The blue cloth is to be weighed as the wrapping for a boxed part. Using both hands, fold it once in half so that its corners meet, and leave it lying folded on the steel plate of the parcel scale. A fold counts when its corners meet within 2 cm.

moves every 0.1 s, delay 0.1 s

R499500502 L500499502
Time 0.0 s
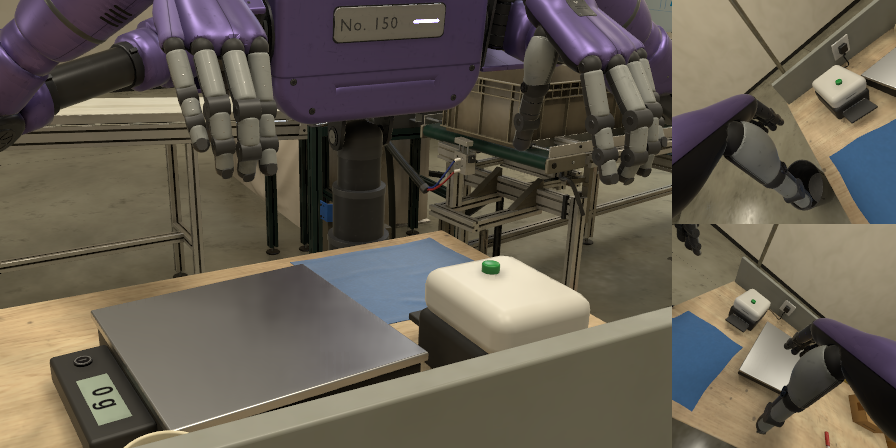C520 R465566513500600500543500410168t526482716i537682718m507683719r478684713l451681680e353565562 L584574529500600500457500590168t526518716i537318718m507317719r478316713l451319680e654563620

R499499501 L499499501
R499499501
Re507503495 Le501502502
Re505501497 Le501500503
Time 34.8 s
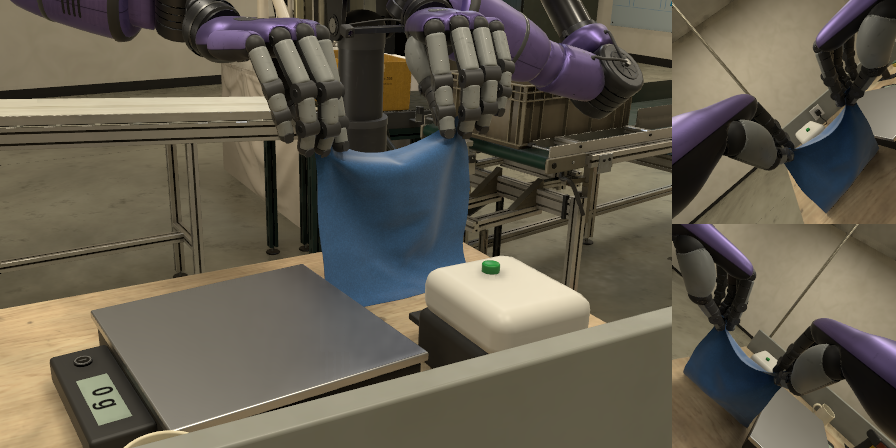C520 R494562514538585463561447441000t526572717i538592721m507589718r479588713l452592691e327492594 L540562538509584447490554584000t526428718i536407721m506413718r478412713l452408691e634563649

R465465476502501502500 L468464479502513500500e497474474
R461470481501500502500 L463469484502513501500e494476478
R458476486501501502500 L460475489502513501500e492480481
R458481489501501502500 L459479491501512501500e495477481
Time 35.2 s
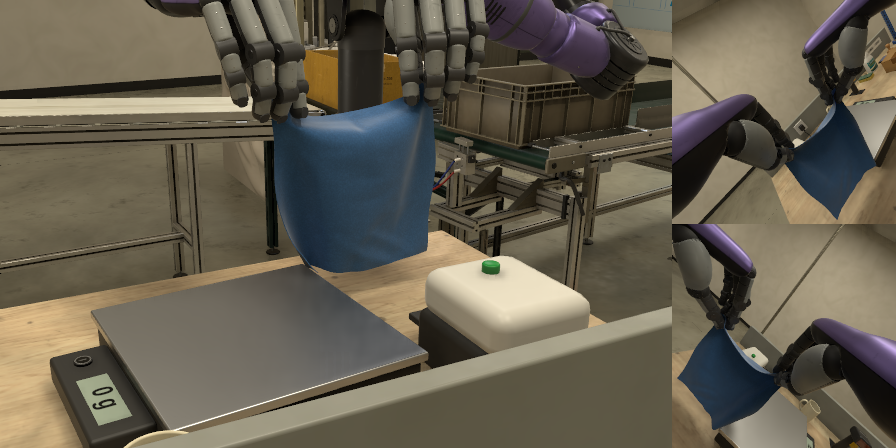C520 R480550506535588467563452439000t526572717i538592721m507589718r479588713l452592691e324470599 L526550530502588452505548588000t526428718i536407721m506413718r478412713l452408691e630554639

R459485489501501503500 L459484491501511502500e505463477
R463487487501501503500 L462487488501511502500e512451475
R467491484502501503500 L467490485502510502500e512449477
R470494480502501503500 L470492481502509502500e509450480
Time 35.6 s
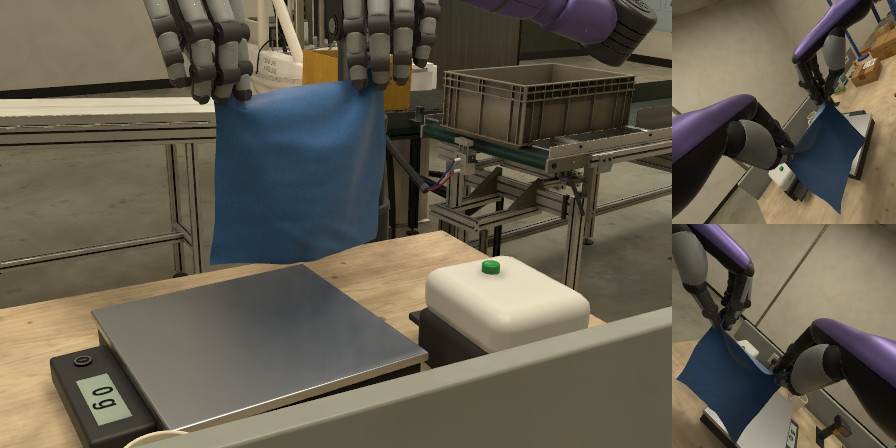C520 R463544499533589469564455438000t526573717i538592721m507589718r479588713l452592691e323450610 L509544525495590456520544588000t526428718i536407721m506413718r478412713l452408691e627536627

R471496475502501503500 L471493476502509502500e506449482
R472498470501501503500 L473496471502509503500e504447484
R474499467501501502500 L475497468501509503500e501445486
R477501467501501502500 L480498467500507503500e496450489
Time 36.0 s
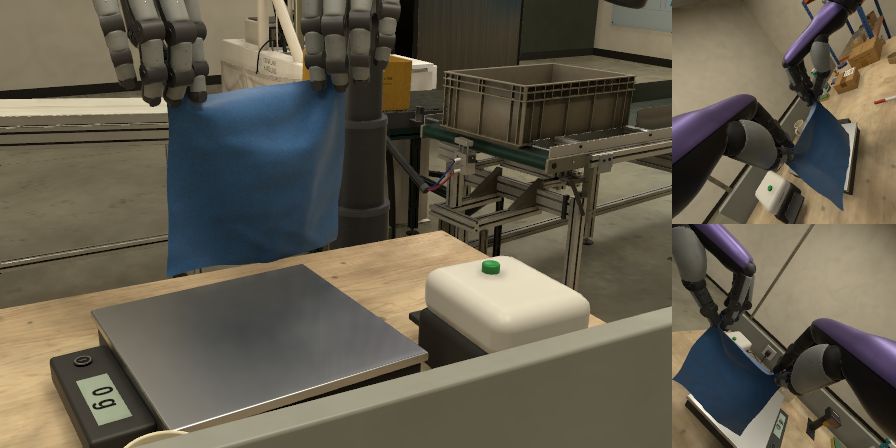C520 R449543484529592473566460436000t526573717i538592721m507589718r479588713l452592691e330433606 L494543512490593464533538587000t526428718i536407721m506413718r478412713l452408691e625503614

R480502469 L484498468500506503500e492473494
R484504471499502501500 L487500471499505504500e489497497
R487506474 L490504473498503504500e488507498
R492508477 L494506476497501503500e488513499
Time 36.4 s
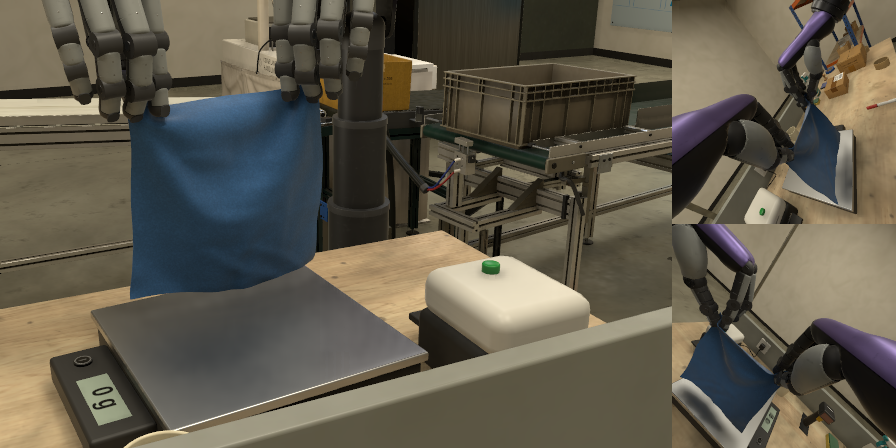C520 R443544472528593476567463436000t526573717i538592721m507589718r479588713l452592691e336428599 L487544500487594468539535585000t526428718i536407721m506413718r478412713l452408691e619492611

R496509481 L499508479e491514500
R500509485 L503509484
R504509488 L507510487
R506510490 L509511488
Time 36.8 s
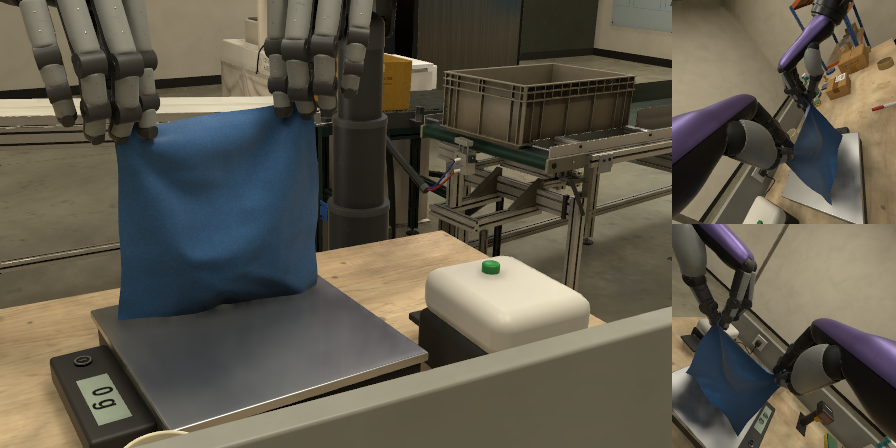C520 R443549462527593476567463435000t526573717i538592721m507589718r479588713l452592691e340432590 L487548490485593467539536585000t526428718i536407721m506413718r478412713l452408691e614495611

R507511490 L510512487
R506512489 L509513487
R507513489 L509513487
R508513488 L510514486
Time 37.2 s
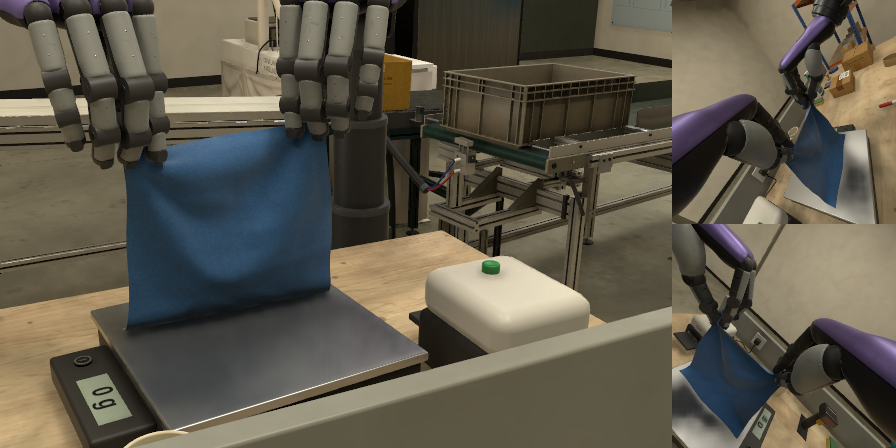C520 R446554456527593476567464435000t526573717i538592721m507589718r479588713l452592691e342436585 L491553484485593466539537584000t526428718i536407721m506413718r478412713l452408691e614497611

R508514488 L510515486
R508515487 L511515485e492507500
R509516486 L511515484
R509516485 L511516484
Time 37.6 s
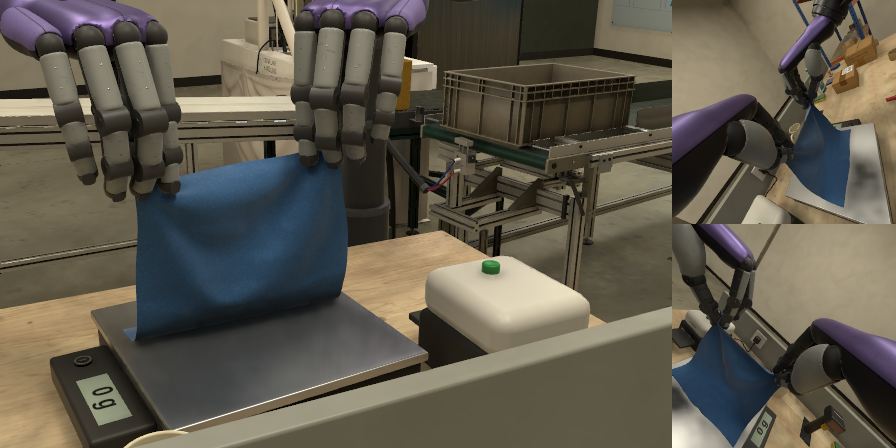C520 R451561448527593476567464435000t526573717i538592721m507589718r479588713l452592691e348443574 L496561476485593466539537584000t526428718i536407721m506413718r478412713l452408691e612500611

R510516485 L511518484
R510517484 L512519483
R510519484 L513520483
R510519484 L513520483
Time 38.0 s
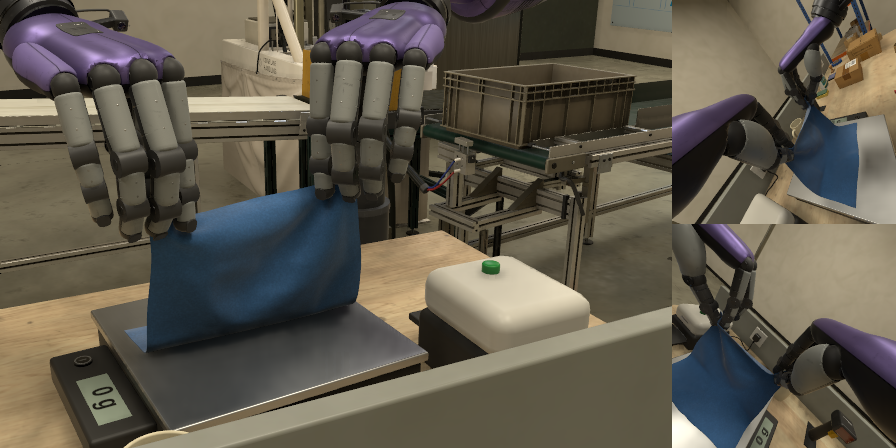C520 R456570440527593476567464435000t526573717i538592721m507589718r479588713l452592691e354450566 L501569467485593467539537584000t526428718i536407721m506413718r478412713l452408691e609504611

R510518484 L512519485
R508516487 L510516489499499500500
R505512491 L509513492
R502507495 L505507496
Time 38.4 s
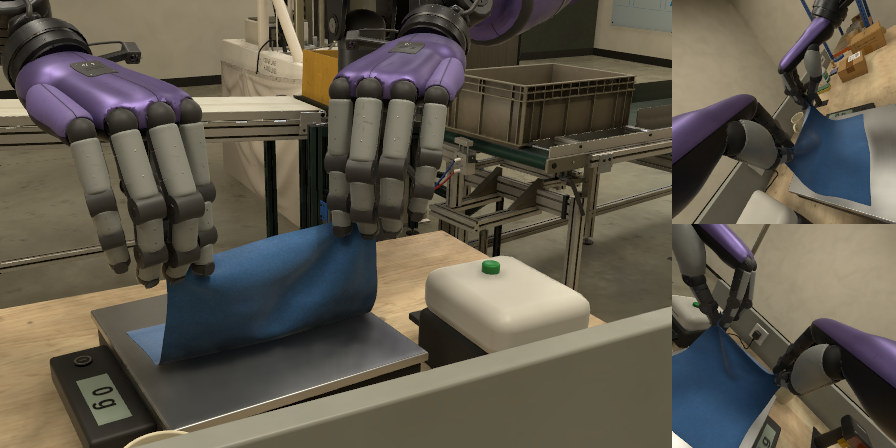C520 R461578433527593476567464435000t526573717i538592721m507589718r479588713l452592691e360458559 L506577461484593467539537584000t526428718i536407721m506413718r478412713l452408691e604506612

L502502501
hold
L500499504499500499500
hold
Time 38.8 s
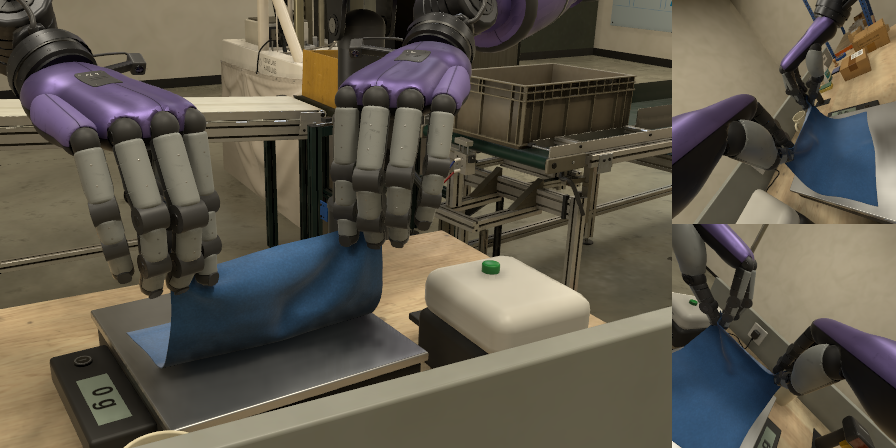C520 R461578432527593474566462435000t526573717i538592721m507589718r479588713l452592691e358461560 L506577460484593466539538584000t526428718i536407721m506413718r478412713l452408691e604507612

hold
hold
hold
hold
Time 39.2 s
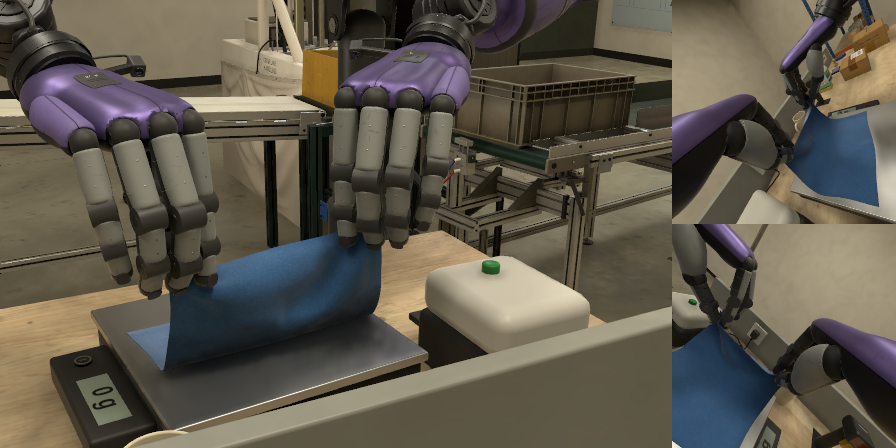C520 R461578432528592474566462435000t526573717i538592721m507589718r479588713l452592691e357462560 L506578459485593466539538584000t526428718i536407721m506413718r478412713l452408691e603507612

R498496502
L500500505
hold
hold
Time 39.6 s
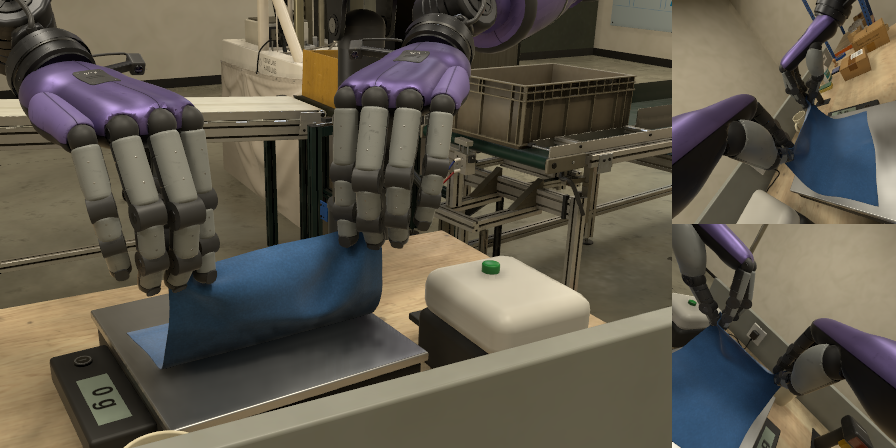C520 R461578432528592473566462435000t526573717i538592721m507589718r479588713l452592691e357462560 L506578460485593466539538584000t526428718i536407721m506413718r478412713l452408691e604507612

L500499505
hold
R498498502
hold
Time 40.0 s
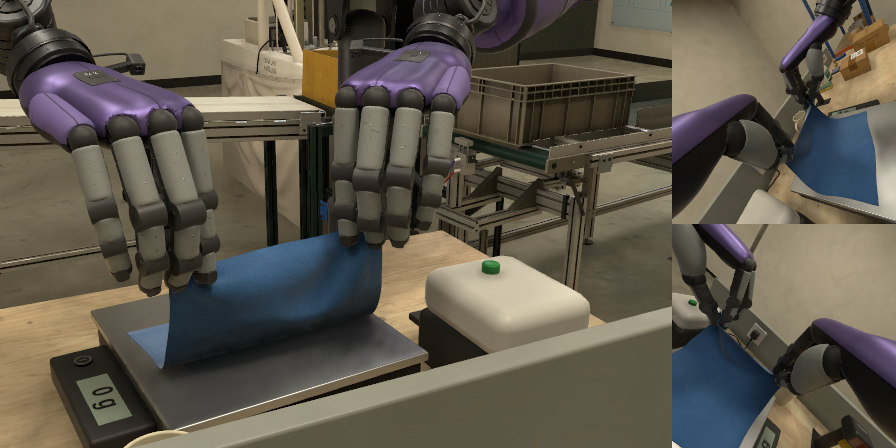C520 R461578432528592474566462435000t526573717i538592721m507589718r479588713l452592691e357462560 L507578460485593465539538584000t526428718i536407721m506413718r478412713l452408691e604507612

hold
hold
hold
hold
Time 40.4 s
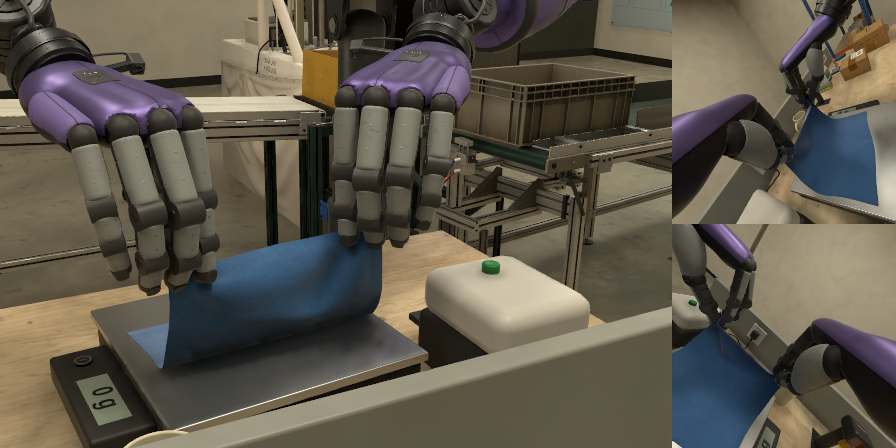C520 R461578432528592474566462435000t526573717i538592721m507589718r479588713l452592691e357462560 L507578460485593466539538584000t526428718i536407721m506413718r478412713l452408691e604507612

hold
hold
hold
hold
